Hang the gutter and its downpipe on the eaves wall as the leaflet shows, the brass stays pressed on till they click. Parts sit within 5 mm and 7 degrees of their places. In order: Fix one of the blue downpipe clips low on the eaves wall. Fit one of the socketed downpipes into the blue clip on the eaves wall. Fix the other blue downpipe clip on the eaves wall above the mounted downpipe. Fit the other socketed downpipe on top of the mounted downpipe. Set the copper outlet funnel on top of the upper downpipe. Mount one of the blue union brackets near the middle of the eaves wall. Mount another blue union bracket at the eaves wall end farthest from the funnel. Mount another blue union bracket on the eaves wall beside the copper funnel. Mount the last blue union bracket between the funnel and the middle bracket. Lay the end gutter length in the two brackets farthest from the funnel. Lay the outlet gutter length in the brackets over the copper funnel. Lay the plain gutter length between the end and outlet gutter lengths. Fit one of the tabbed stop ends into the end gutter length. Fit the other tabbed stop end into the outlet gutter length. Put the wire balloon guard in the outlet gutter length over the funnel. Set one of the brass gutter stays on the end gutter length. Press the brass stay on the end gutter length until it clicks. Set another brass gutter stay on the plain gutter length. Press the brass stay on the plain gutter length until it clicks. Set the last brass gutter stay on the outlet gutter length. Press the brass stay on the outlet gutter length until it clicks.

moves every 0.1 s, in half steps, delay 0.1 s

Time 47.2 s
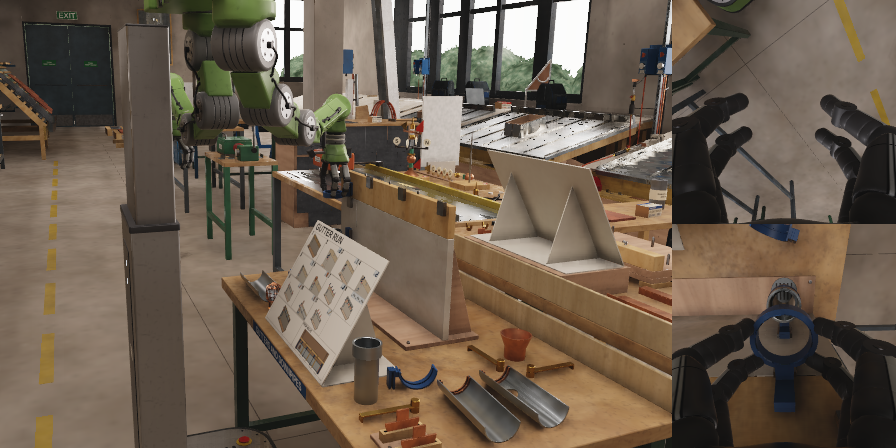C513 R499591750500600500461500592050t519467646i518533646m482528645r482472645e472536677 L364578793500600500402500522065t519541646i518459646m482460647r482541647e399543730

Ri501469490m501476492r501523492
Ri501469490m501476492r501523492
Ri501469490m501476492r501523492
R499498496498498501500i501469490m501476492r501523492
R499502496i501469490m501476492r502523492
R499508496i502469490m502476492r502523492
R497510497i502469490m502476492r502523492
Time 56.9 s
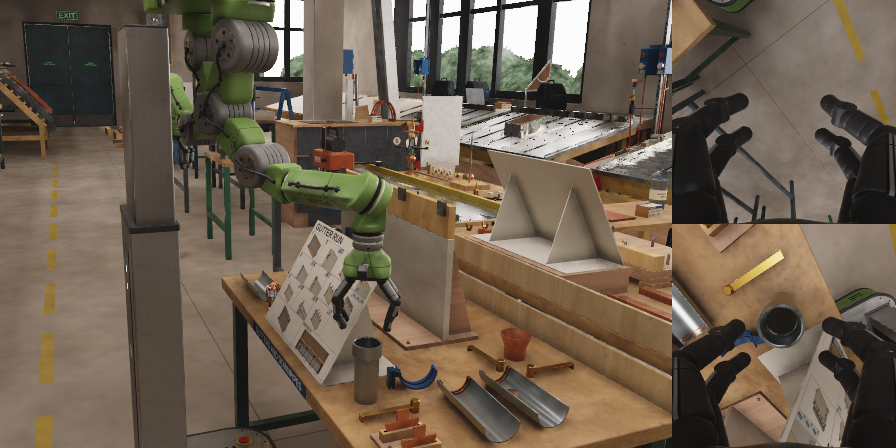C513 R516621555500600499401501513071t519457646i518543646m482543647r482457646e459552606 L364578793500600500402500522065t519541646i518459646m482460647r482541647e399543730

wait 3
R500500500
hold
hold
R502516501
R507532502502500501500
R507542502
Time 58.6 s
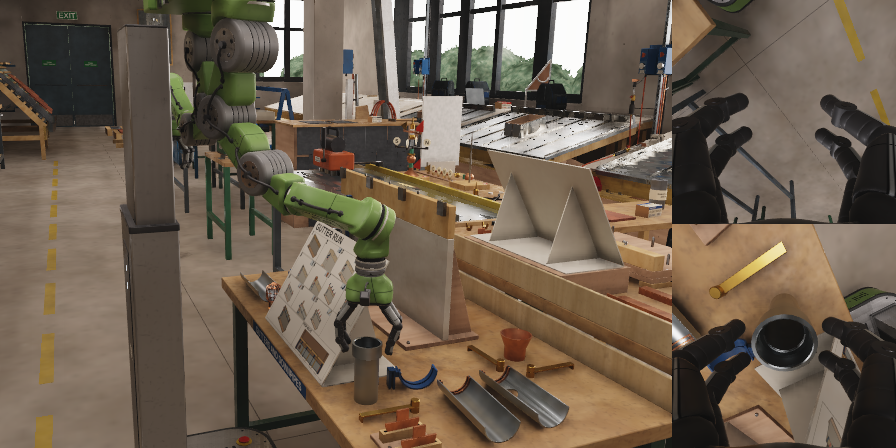C513 R517634555500600500401500514071t519457646i518543646m482543647r482457646e461555605 L363578793500600500402500522065t519541646i518459646m482460647r482541647e399543730

Rt500509500i500491500m500492500r500509500
Rt500512500i500488500m500488500r500512500
Rt500511500i500489500m500488500r500511500
Rt500510498i500485497m500485497r500515497
Rt500523493i500465488m500466488r500534488
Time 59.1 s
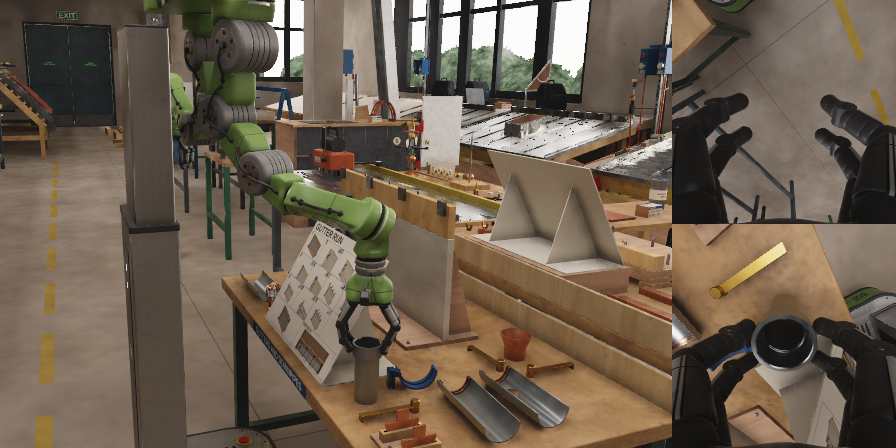C513 R517634555500600500401500514051t519468646i518534647m482533647r482467646e461555605 L364578793500600500402500522065t519541646i518459646m482460647r482541647e399543730

Rt500537483i500449473m500452474r500548474
Rt500537483i500449473m500453475
Rt499534486i500453477m500458480r500542479
R499488498t499530488i500456480m500462483r500537483
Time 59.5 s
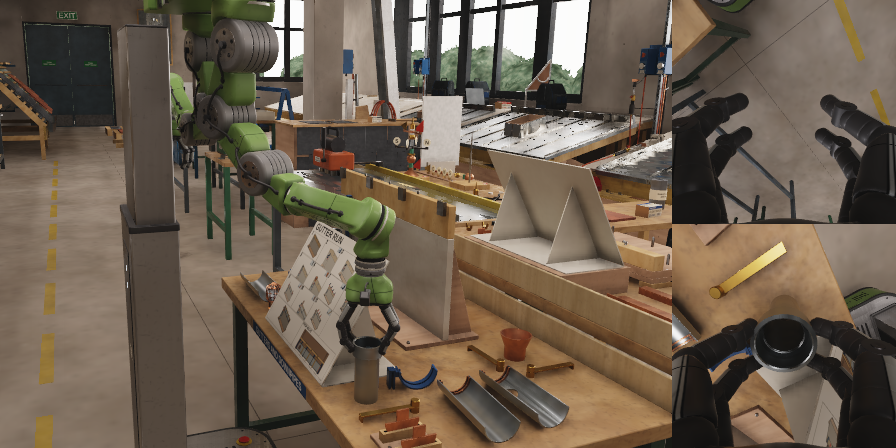C513 R517634555500600500401500514046t519470645i518531646m482527645r482474645e461555605 L364578793500600500402500522065t519541646i518459646m482460647r482541647e399543730

R500474500t499528490i500459483m500465485r500535485
R500470500t499526491i500461484m500466486r500533487
R498474501t499525491i500462485m500468487r500531487
R498484501t499525492i500463486m500469488r500531488
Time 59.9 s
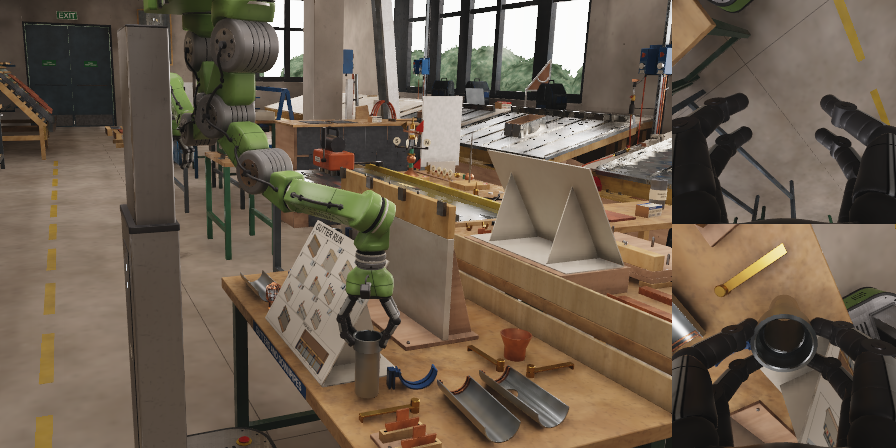C513 R517630555500600500401500514046t519470646i518531646m482528645r482473645e460554605 L364578793500600500402500522065t519541646i518459646m482460647r482541647e399543730

R499494498t499524492r500530488
Ri500464486m500470489r500530489
hold
R501496502
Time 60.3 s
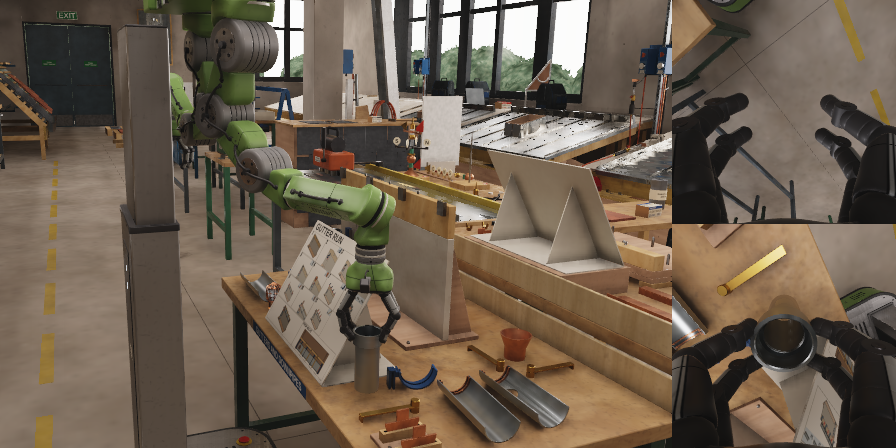C513 R517627555500600500401500514046t519470646i518531646m482528645r482473645e460554605 L364578793500600500402500522065t519541646i518459646m482460647r482541647e399543730

R508474506
R520450511500502500500i500465487m500471489r500529489
R537432520500506500500t499523492
R553420530500508500500
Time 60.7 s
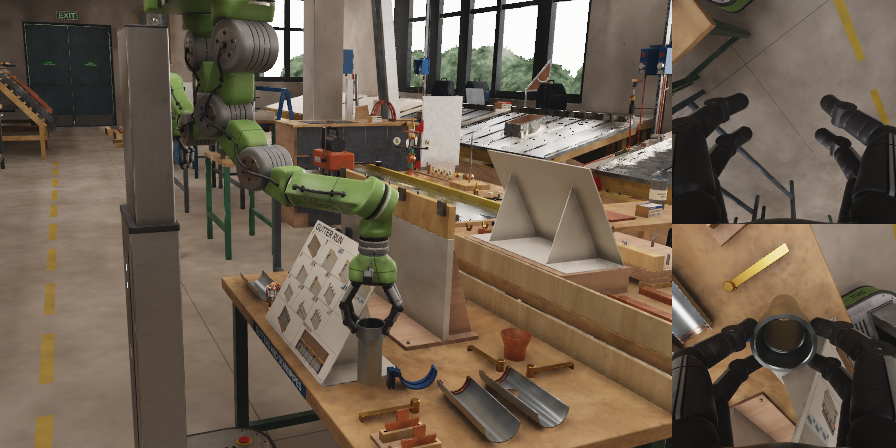C513 R519622557500600500401500514046t519470646i518531646m482528645r482473645e461552606 L364578793500600500402500522065t519541646i518459646m482460647r482541647e399543730

R562414532500508500500i501465487
R562414534500510500500
R562414534500510500500
R560414534499508498500
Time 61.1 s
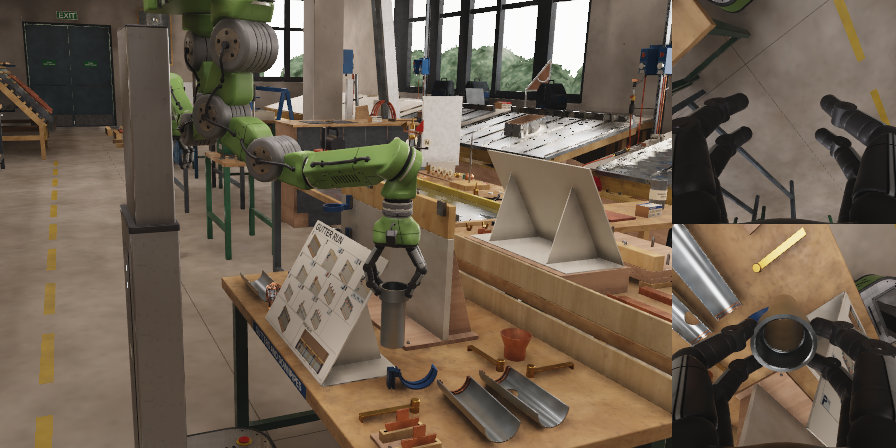C513 R532604564500600499402500521046t519469646i518531646m482528645r482473645e467547604 L364578793500600500402500522065t519541646i518459646m482460647r482541647e399543730

R560414534499508498500
R560414534500510500500
R560414534500510500500
R559414537500508500500
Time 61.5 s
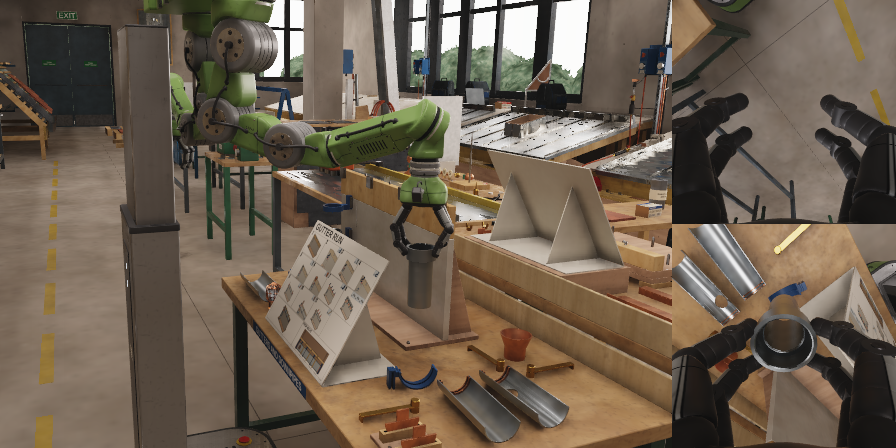C513 R546585571500600498404501528046t519469646i518531646m482528645r482473645e477538603 L364578793500600500402500522065t519541646i518459646m482460647r482541647e399543730

R557414539501508498500
R557416544501510498500
R554418549499510498500
R551418554499510498500
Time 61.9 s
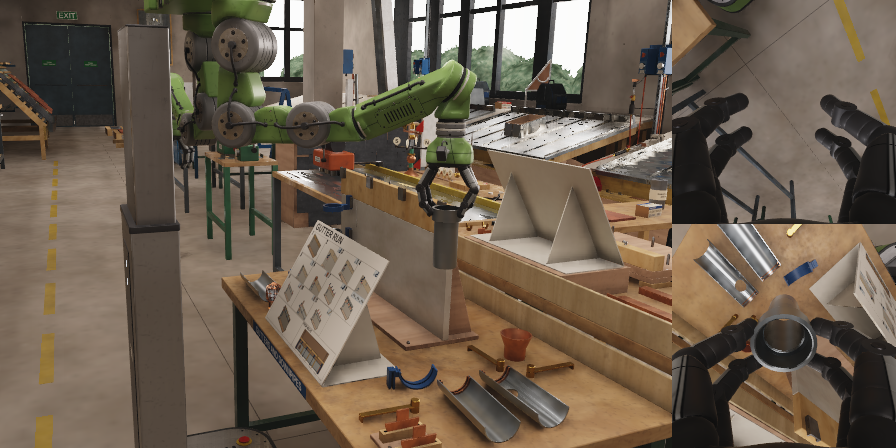C513 R559567580501600498406501534046t519469646i518531646m482528645r482473645e488527603 L364578793500600500402500522065t519541646i518459646m482460647r482541647e399543730

R546422557499508498500
R541428561500508500500
R534434571502508499500
R528440581501508498500
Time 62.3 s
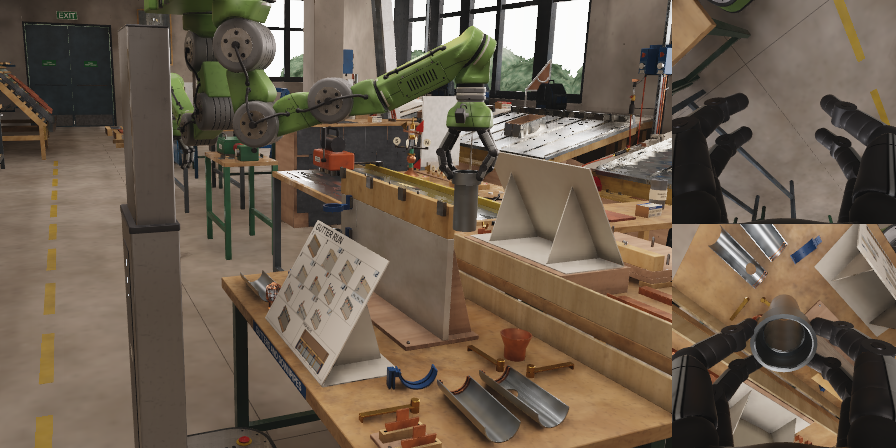C513 R570550592501600497409502541046t519469646i518531646m482528645r482473645e498514607 L364578793500600500402500522065t519541646i518459646m482460647r482541647e399543730

R520448588501508498500t499524492i501465487m501471490r501529490
R511458588501508498500i501465487m501471490r501529490
R506466590500508500500i501465487m501471490r501529490
R500472592500506500500i501465486m501471489r501529489
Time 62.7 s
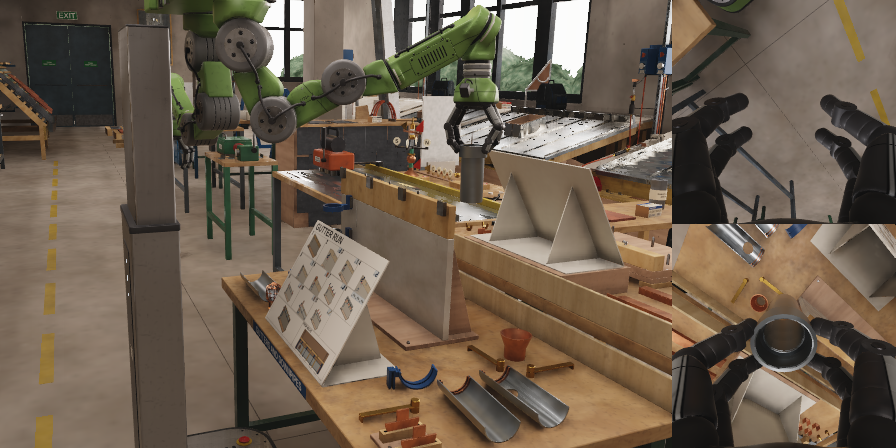C513 R576539611502600498412503547046t519470646i518531646m482528645r482473645e503506614 L364578793500600500402500522065t519541646i518459646m482460647r482541647e398543730

R493480598502506499500i501465487m501471490r501528490
R484490603502506499500t499523493i501466487m501472490r501528490
R477496605502506499500i501466487m501472490r501528490
R472498604502504499500i501466487m501472490r501528490
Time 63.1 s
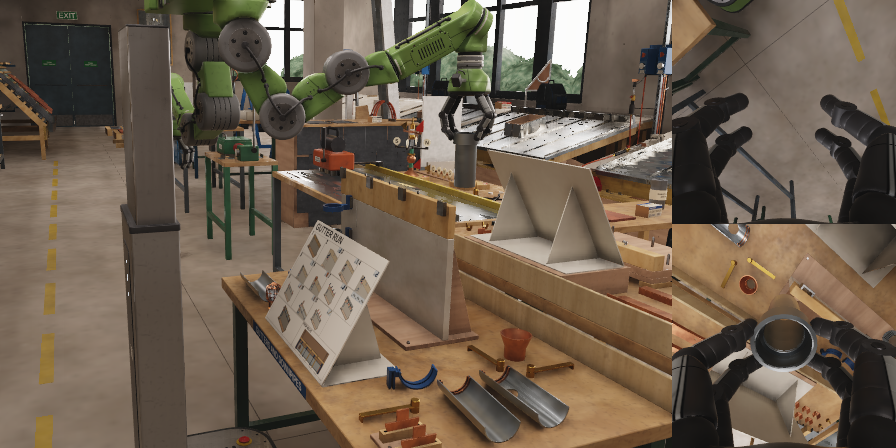C513 R575535633501600497414503551046t519470646i518531646m482528646r482473645e503501624 L364578793500600500402500522065t519541646i518459646m482460647r482541647e398543730

R470500605502504499500i501466487m501472490r501528490
R468502603502506499500i501466487m501472490r501528490
R464504603502506499500i501466487m502472490r502528490
R459504600502504499500i502466487m502472490r502528490
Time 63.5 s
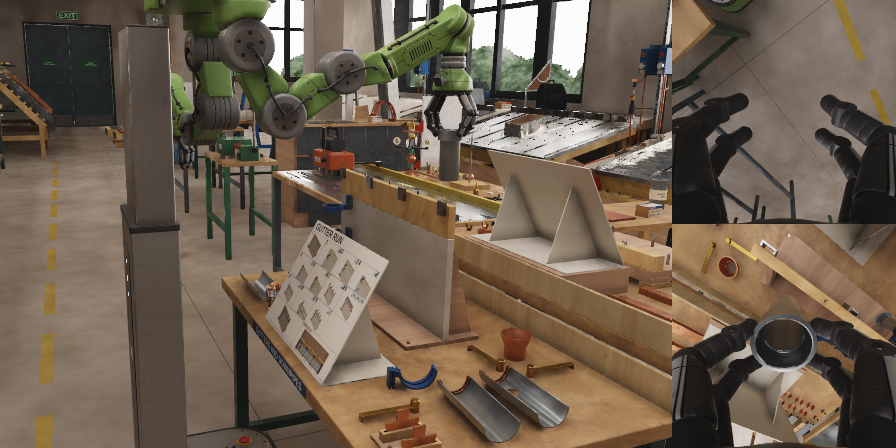C513 R569535657502600498416503554046t519469646i518531646m482528646r482473645e501501634 L364578793500600500402500522065t519541646i518459646m482460647r482541647e398543730

R454502597502504501500i502466487m502472490r502527490
R449500594504506501500i502466487m502472490r502527490
R446500593504506499500i502466487m502473490r502527490
R444502592502506499500t499524492i502466487m502472490r502528490
